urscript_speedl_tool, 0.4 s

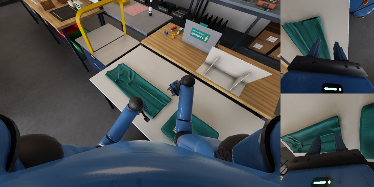R 238 703 421, -14 95 27, 55 30 -78, 45. L 10 730 275, 14 97 18, -91 20 -37, 45. Base. Head 0 60. Camera 873, 0 87 50, 100 0 0

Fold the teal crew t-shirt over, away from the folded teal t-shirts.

speedl(in_tool([0.012, 0.006, 0.016, -0.13, -0.06, -0.11]), a=5) # right
rq_move(134) # right
speedl(in_tool([0.022, -0.079, 0.013, -0.04, -0.02, 0.66]), a=5) # left
rq_move(133) # left
set_base([0.000, 0.000, 0.000])
set_head([0.00, 0.00])
